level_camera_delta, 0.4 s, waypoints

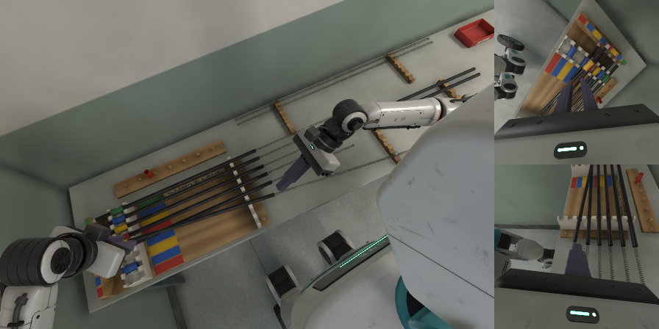R 42 705 222, -58 70 -41, -39 20 90, 0. L -338 606 58, -8 98 18, -93 -14 34, 20. Base. Camera 775, -7 92 38, 100 8 0

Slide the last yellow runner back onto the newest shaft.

R500500500 L492508500483514514506
